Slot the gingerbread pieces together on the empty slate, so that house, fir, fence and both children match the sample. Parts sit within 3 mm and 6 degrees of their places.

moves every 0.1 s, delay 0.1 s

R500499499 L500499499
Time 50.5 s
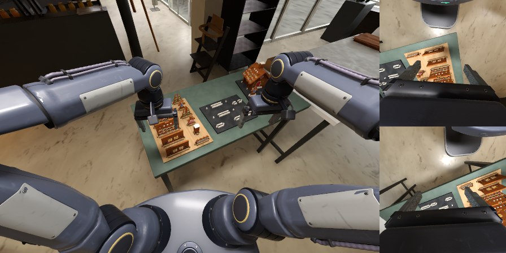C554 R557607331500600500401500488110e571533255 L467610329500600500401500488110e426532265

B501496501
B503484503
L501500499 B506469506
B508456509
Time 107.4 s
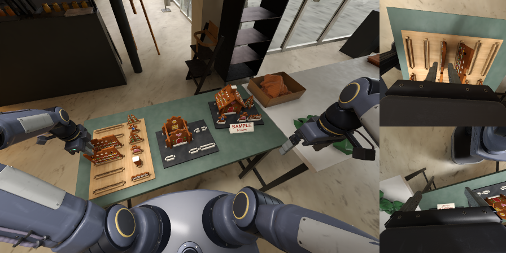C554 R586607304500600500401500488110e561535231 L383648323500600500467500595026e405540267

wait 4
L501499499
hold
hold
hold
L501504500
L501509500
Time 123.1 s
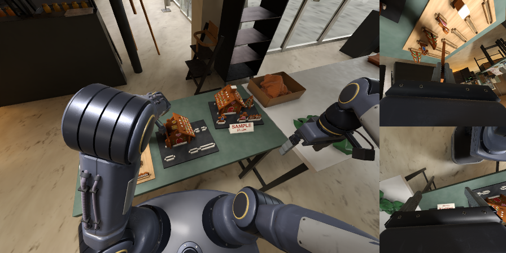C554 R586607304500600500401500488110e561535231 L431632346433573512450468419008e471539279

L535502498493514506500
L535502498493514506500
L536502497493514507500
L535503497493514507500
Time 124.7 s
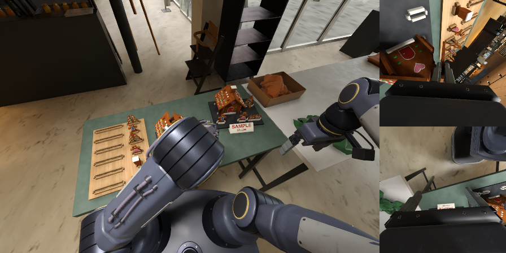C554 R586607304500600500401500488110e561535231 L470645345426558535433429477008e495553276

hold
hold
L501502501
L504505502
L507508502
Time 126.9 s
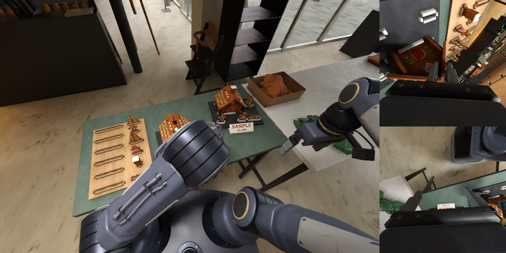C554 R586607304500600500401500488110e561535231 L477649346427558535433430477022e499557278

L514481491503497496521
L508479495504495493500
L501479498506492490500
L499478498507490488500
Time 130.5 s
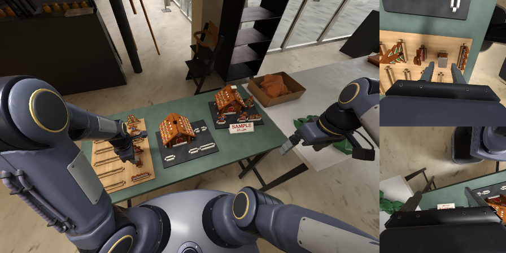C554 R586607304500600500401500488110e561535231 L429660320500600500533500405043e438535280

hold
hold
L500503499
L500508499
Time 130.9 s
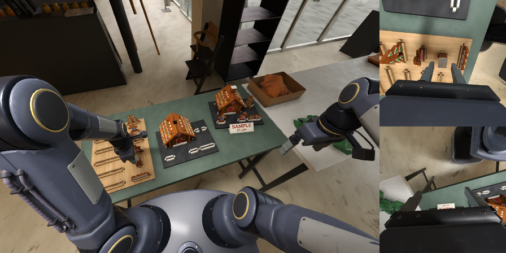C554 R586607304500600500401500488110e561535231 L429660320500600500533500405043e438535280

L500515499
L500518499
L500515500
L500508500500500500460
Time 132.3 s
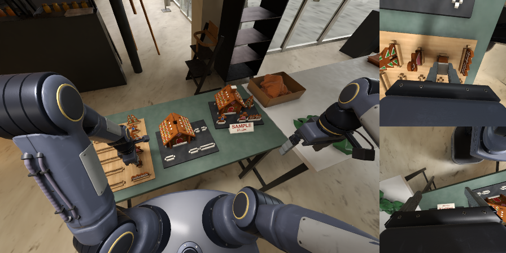C554 R586607304500600500401500488110e561535231 L429668320500600500533500405024e438538288

L500477500
L501469501
L507466505
L514468512
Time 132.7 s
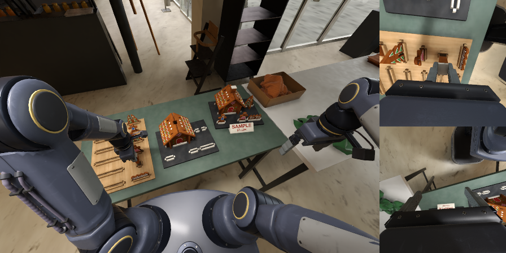C554 R586607304500600500401500488110e561535231 L430657321500600501533501405024e438534279

L524470520
L530470526
L534470530
L534472530
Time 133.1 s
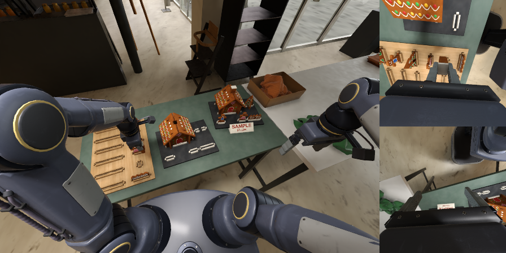C554 R586607304500600500401500488110e561535231 L440644330500600500533500405024e442532273

L536473531
L536474530
L535474530
L535474530
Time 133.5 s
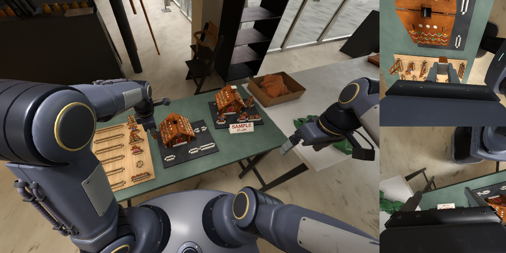C554 R586607304500600500401500488110e561535231 L455633343499600500533500405024e450533276

L535475531
L535477531
L532482528
L528488524
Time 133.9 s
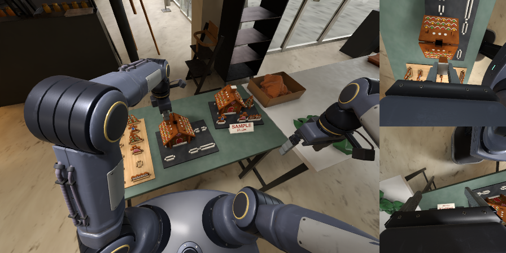C554 R586607304500600500401500488110e561535231 L470623357499600500533500405024e459537282

L518502515
L507515506
L501517501
L499511500
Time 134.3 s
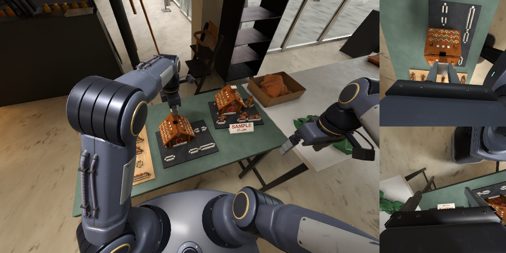C554 R586607304500600500401500488110e561535231 L477625362500600500533500405024e464542288

L499505499
L499502499
hold
hold
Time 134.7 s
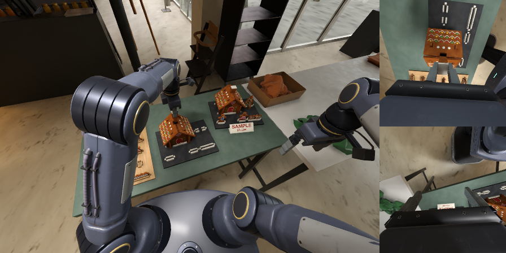C554 R586607304500600500401500488110e561535231 L477628363500600500533500405024e465543289

hold
L499503498
L499507498
L499511499
L499513499
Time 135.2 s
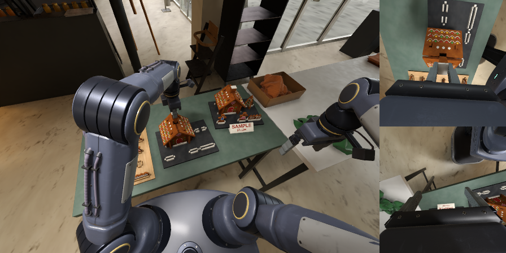C554 R586607304500600500401500488110e561535231 L477630362500600500533500405024e465543290

L499514498
L499514499
L499514499
L499513499
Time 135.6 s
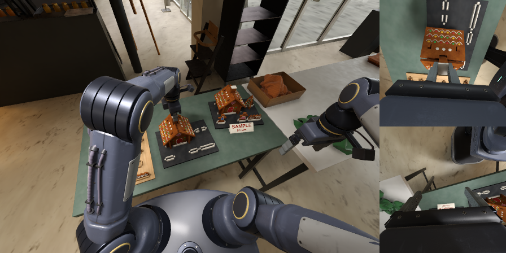C554 R586607304500600500401500488110e561535231 L477636363500600500533500405024e466544292

L500510498
L500507499
hold
L499501499
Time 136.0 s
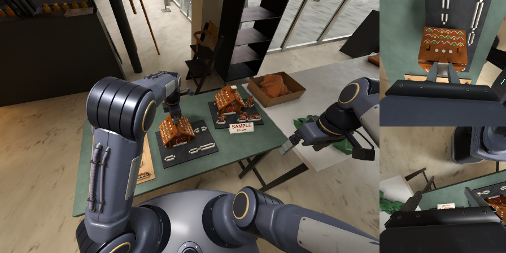C554 R586607304500600500401500488110e561535231 L477640363500600500533500405024e467546293

hold
hold
L500501499500500500515
hold
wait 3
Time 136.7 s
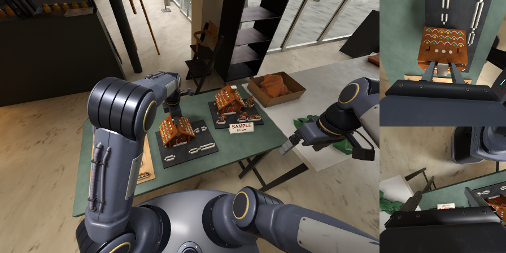C554 R586607304500600500401500488110e561535231 L477641362500600500533500405039e467546293

hold
L499495499
L499490499
L499482499500500500487
L499473499
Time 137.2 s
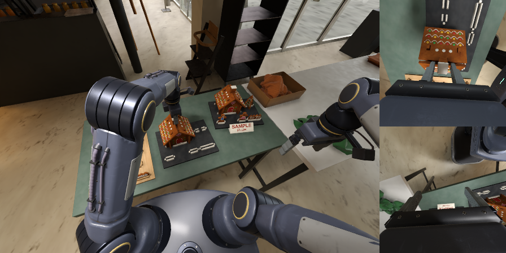C554 R586607304500600500401500488110e561535231 L477638362500600500533500405039e467545293

L495470500
L488477502
L476488507
L462499513
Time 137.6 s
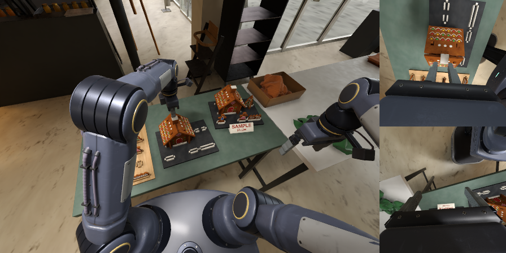C554 R586607304500600500401500488110e561535231 L473628364500600500532500405026e464543290

L453507516
L451511517
L450513518
L450514517
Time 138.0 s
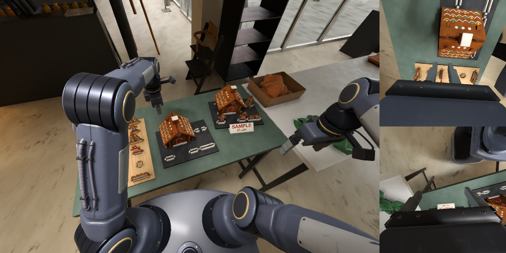C554 R586607304500600500401500488110e561535231 L454631371500600500533500405026e457545296

L451514516
L450514517
L450515518
L451516517
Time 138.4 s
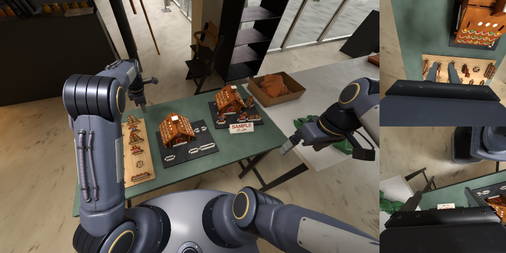C554 R586607304500600500401500488110e561535231 L434637378500600500533500405026e448551305

L452517516
L453517516
L457519515
L465521512
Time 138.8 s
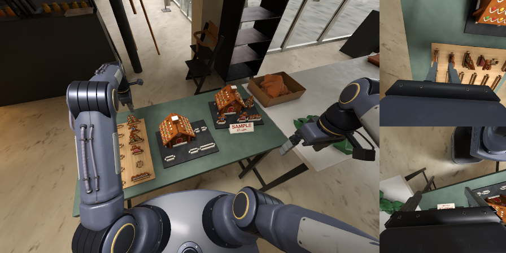C554 R586607304500600500401500488110e561535231 L414645385500600500533500405026e437560313

L478522507
L491521503
L498519500
L500514499
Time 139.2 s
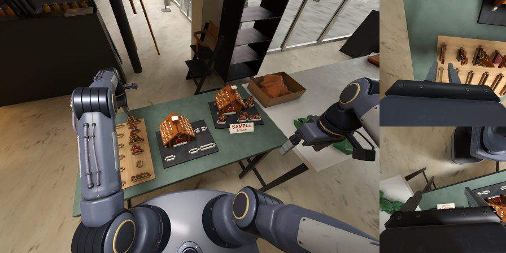C554 R586607304500600500401500488110e561535231 L406654388500600500533500405026e432569319

L500507499
hold
hold
hold
L500504499
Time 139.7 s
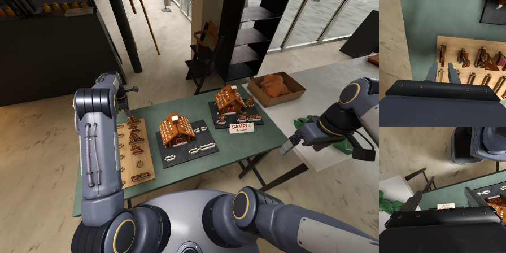C554 R586607304500600500401500488110e561535231 L406657388500600500533500405026e431571320

L500510499
L500517499
L500519499
L500516499
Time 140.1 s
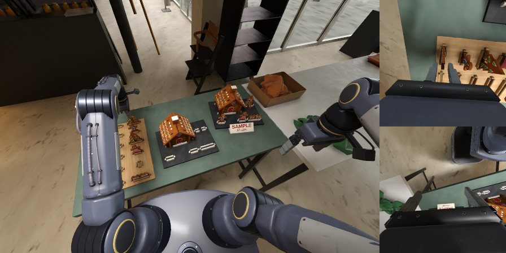C554 R586607304500600500401500488110e561535231 L406663388500600500533500405026e431572320

L500510499500500499474
L500505499
hold
hold
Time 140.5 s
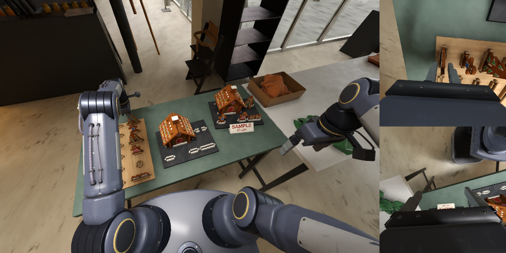C554 R586607304500600500401500488110e561535231 L406667388500600500533499405026e431575322

hold
hold
hold
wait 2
L500493499
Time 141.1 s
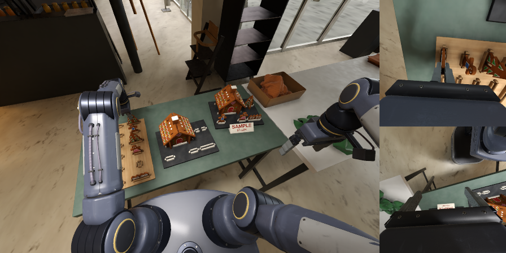C554 R586607304500600500401500488110e561535231 L406667388500600500533500405008e431575322

L500485499
L500472499
L502463498
L509458498
